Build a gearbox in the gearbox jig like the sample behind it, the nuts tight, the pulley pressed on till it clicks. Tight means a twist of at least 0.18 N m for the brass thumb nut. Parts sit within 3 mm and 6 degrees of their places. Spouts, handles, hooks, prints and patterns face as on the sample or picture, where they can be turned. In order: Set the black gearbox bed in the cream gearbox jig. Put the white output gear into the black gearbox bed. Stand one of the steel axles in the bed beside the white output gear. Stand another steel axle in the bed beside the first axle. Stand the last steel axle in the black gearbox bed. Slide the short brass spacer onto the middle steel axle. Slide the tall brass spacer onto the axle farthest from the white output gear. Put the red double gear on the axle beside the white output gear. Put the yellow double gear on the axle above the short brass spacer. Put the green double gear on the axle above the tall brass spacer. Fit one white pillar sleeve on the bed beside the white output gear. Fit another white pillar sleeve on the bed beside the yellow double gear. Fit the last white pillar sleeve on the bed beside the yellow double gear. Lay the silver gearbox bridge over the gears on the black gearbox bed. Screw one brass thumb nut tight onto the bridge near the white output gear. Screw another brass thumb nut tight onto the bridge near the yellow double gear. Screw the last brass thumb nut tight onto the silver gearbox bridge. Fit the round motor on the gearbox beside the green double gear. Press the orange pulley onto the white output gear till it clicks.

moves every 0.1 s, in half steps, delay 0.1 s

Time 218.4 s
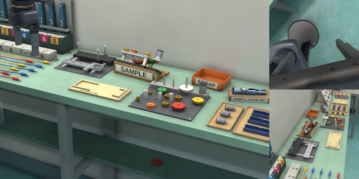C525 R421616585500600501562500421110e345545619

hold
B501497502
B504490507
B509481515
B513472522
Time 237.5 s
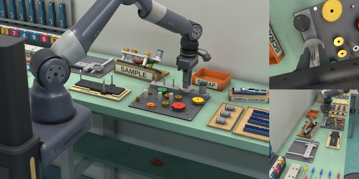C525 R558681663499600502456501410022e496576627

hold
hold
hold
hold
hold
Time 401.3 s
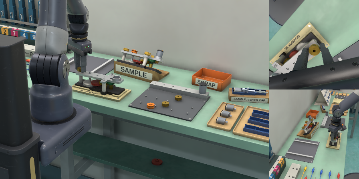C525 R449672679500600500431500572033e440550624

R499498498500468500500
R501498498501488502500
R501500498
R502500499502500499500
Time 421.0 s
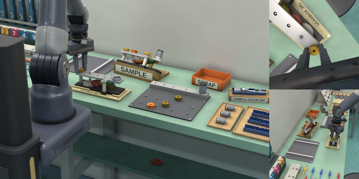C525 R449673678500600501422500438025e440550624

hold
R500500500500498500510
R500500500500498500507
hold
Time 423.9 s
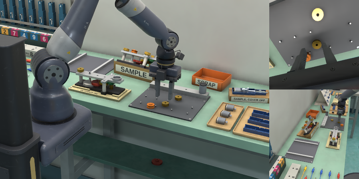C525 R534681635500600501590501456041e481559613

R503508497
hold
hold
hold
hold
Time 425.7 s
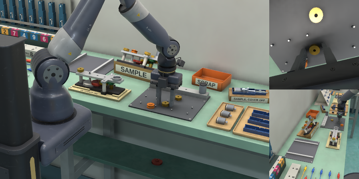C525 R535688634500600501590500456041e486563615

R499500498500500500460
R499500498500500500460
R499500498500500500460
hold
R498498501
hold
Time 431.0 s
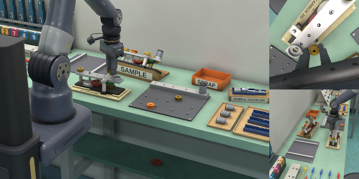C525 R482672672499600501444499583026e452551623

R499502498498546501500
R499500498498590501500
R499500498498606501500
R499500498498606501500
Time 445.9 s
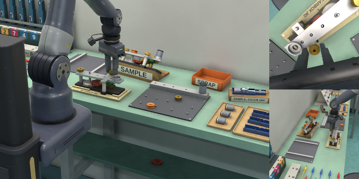C525 R482672672500600500433500575033e452551623

hold
hold
hold
hold
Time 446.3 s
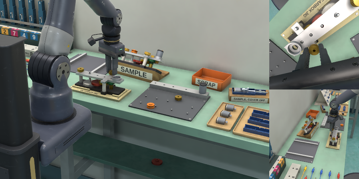C525 R482672672500600500433500574025e452551623

hold
hold
hold
R501500498
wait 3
R501500498500546500500
R501500498500592500500
R500500500500608500500
R500500500500610500500
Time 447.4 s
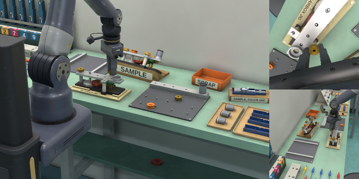C525 R482672672500600500461500592025e452551623

R499500498500610500500
R499500498500608500500
R501500498500608500500
R501500498500608500500
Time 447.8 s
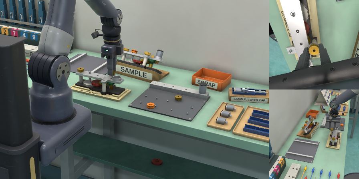C525 R482672672499600500541500591025e452551623

R501500498500608500500
R499500498500610500500
R499500498500608500500
R499500498500610500500
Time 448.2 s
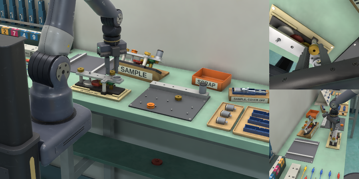C525 R482672672499600500594501533025e452551623

R499500498500608500500
R499500498500610500500
R499500498500608500500
R499500498500608500500
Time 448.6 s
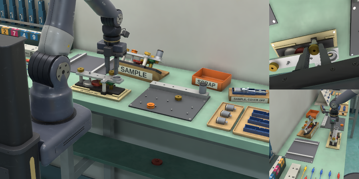C525 R482672672499600501588501453025e453551623

R499500498500608500500
R499500498500610500500
R500500500500610500500
R500500500500610500500
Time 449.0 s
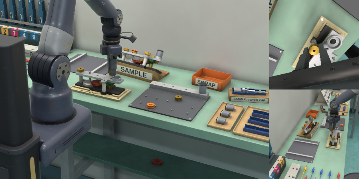C525 R482672672499600501526501404025e452551623

R500500500500610500500
R499500498500610500500
R499500498500608500500
R500500500500610500500
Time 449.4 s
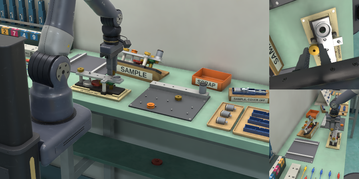C525 R482672672500600501448501415025e452551623

R500498500500610500500
R500498500500608500500
R499498498500608500500
R501498498500600500500
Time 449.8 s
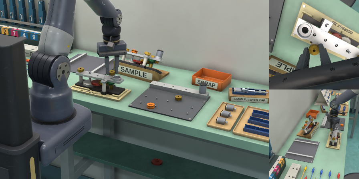C525 R482672672500600501402500481025e452551623

R501498498500564500500
hold
R500498500
hold
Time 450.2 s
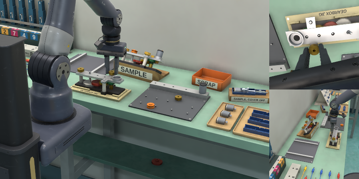C525 R482672672500600500404500529025e452551623

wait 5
R499496498500498500510
R499498498500488500507
R499498498500450500500
R502500499500412500500
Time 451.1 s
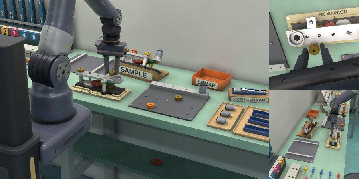C525 R482672672500600500403500525032e452551623

R502500499500396500500
R499500498500392500500
R499498498500394500500
R499498498500392500500
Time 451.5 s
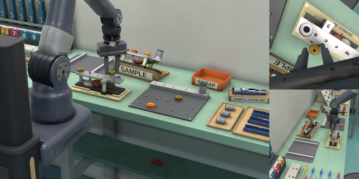C525 R482672672500600501411500455032e452551623

R500500500500390500500
R500500500500392500500
R499500498500394500500
R499500498500392500500
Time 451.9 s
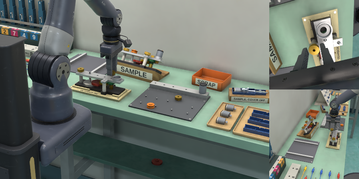C525 R482672672500600501471501404032e452551623

R501500498500392500500
R502498499500392500500
R500498500500392500500
R499500498500394500500
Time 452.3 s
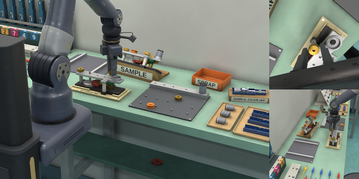C525 R482672672500600501549501413032e452551623

R499500498500392500500
R499500498500394500500
R500500500500392500500
R501500498500394500500
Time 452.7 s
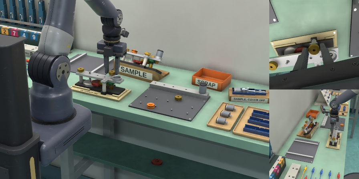C525 R482672672499600501597501475032e452551623

R501500498499392498500
R499500498499392498500
R500498500500394500500
R500498500500394500500
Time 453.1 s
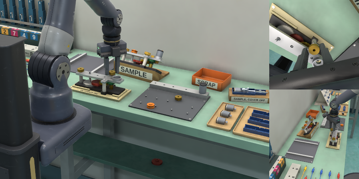C525 R482672672500600500585500553032e452551623

R499500498500392500500
R499500498500392500500
R502500499500392500500
R502500499500392500500
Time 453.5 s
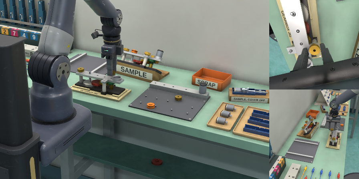C525 R482672672500600500522500598032e452551623

R499500498500394500500
R499498498500398500500
R499498498500432500500
R500498500500466500500
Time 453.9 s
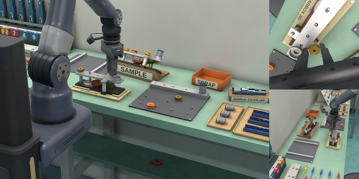C525 R482672672500600500446500584032e452551623

R500500500500486500500
hold
hold
R499498498501502502467
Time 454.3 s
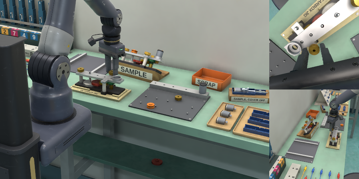C525 R482672672500600500433500574032e452551623

hold
hold
hold
hold
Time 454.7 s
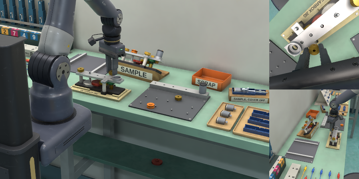C525 R482672672499600500433499575025e453551623

hold
R501500498500546500500
R501500498500590500500
R499500498499606498500
R499500498499608498500
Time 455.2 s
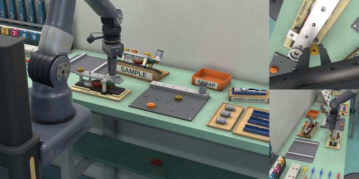C525 R482672672499600500471500596025e453551623

R501500498500610500500
R502500499500610500500
R502500499499608498500
R502500499500610500500
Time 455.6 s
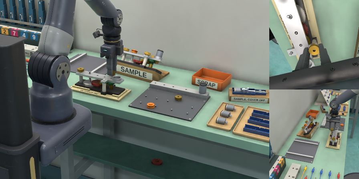C525 R482672672499600501550500586025e453551623

R501500498498608501500
R501500498498612501500
R499500498498608501500
R499500498498608501500
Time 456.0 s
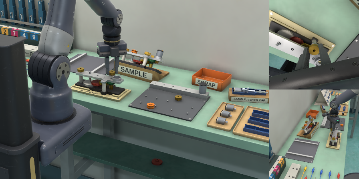C525 R482672672499600501597500522025e453551623

R499500498498610501500
R499500498500610500500
R499500498500610500500
R499500498499608502500
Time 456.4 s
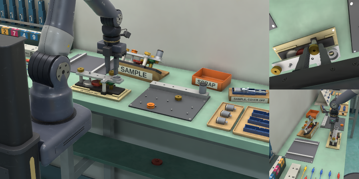C525 R482672672500600501583501444025e452551623

R499498498501608502500
R499498498501610502500
R499498498501610502500
R500498500501610502500
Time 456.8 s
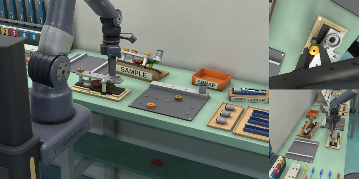C525 R482672672500600501516501401025e452551623

R500498500501608502500
R500498500501608502500
R500498500501610502500
R500498500500612500500
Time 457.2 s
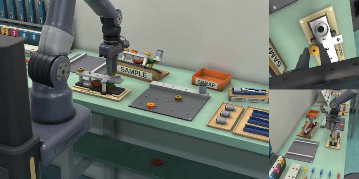C525 R482672672500600500439500421025e452551623

R499498498500610500500
R499498498502610499500
R500498500502610499500
R499500498500482500500
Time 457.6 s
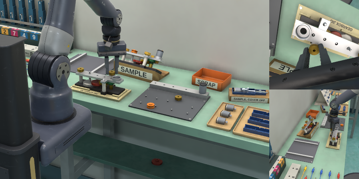C525 R482672671500600500401500489025e452551623

hold
hold
hold
hold
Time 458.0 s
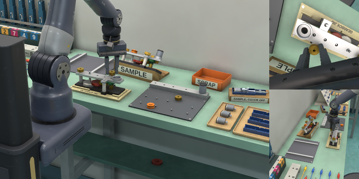C525 R482672672500600500404500473025e452551623

R499500498500498500510
R499500498500498500507
hold
hold
hold
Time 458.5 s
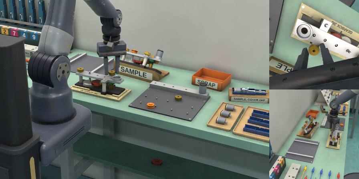C525 R482672671500600500404500473032e452551623

hold
R503484497
R509472495500496500500
R530472488500480500500
R551480480500464500500
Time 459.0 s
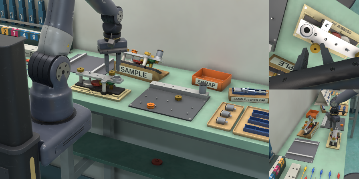C525 R483669671500600500405500469032e452550621

R562490477500444500500
R564500476500432500509
R566504476500426500500
R564506474500426500500
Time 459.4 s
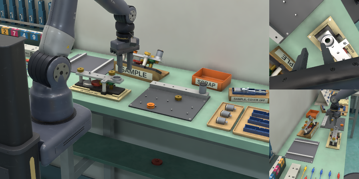C525 R497667666500600501427500432040e456551620

R562508475499426498500
R562510475499426498500
R564512476500424500500
R564512476500426500500
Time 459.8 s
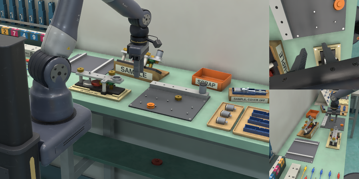C525 R511669661500600501474501403041e463553620

R564514476499424498500
R562514475499424498500
R562516475500424500500
R562518477500424500500
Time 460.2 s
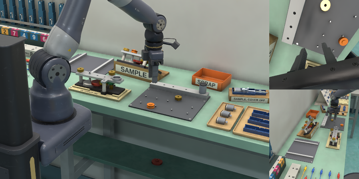C525 R525672656500600501530501405041e472557621

R560518477499426498500
R562520475499424498500
R562522475500424500500
R558524478500426500500
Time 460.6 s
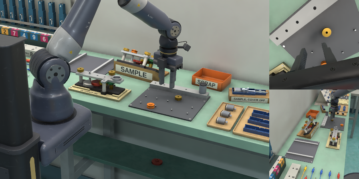C525 R538677651500600501576501435041e481562620

R547522483499438498500
R534520487499454498500
R518516491499474498500
R507512496
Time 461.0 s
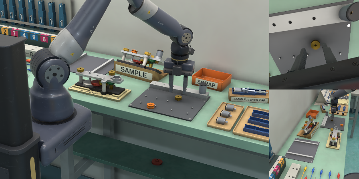C525 R548682648500600501596500471041e490568620

hold
R500500500500500500500
hold
hold
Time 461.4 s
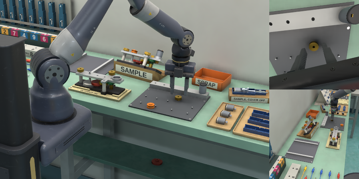C525 R549683648500600501596500473041e491569621

R498498499
hold
R498502499
R498510501
R498518501
R498524501
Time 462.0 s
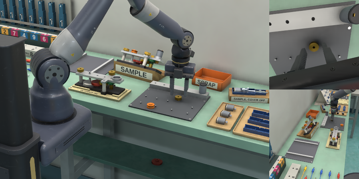C525 R548684648500600501596500473041e491569621

R498522499500502500500
R498512499
hold
hold
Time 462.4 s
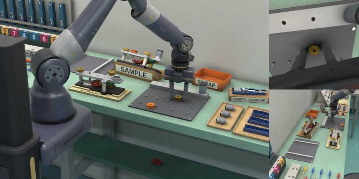C525 R548688648500600500596500472041e493571622

R500500500500500500460
R500500500500500500460
R499498498500500500460
R498498499500500500467
hold
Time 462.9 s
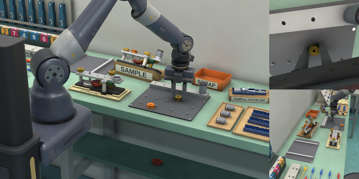C525 R548688648500600500596500472026e493571622

hold
hold
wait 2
R490484501500482500500
R478470502500462500500
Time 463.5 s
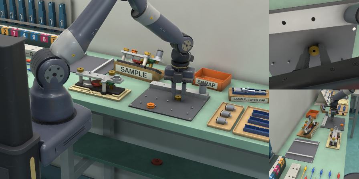C525 R548688648500600500596500474025e493571622

R455462504500446500500
R435462505500436500500
R427464507500432500500
R423468506501430502500
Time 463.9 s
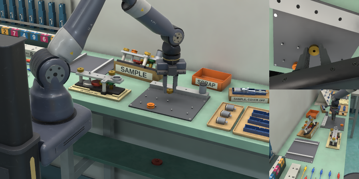C525 R538680649500600500599500516025e485564621

R423472506501430502500
R423474506500430500500
R422476509500430500500
R422476509501430502500
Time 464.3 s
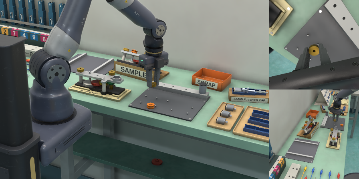C525 R521675651500600501577499564025e473556618

R424478508501430502500
R423480506500430500500
R421482507500432500500
R419482507501430502500
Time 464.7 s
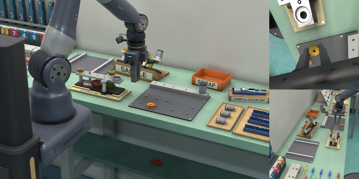C525 R504670652500600501535499594025e461551615

R420484509501430502500
R422486509500432500500
R421488507500430500500
R425492506501432502500
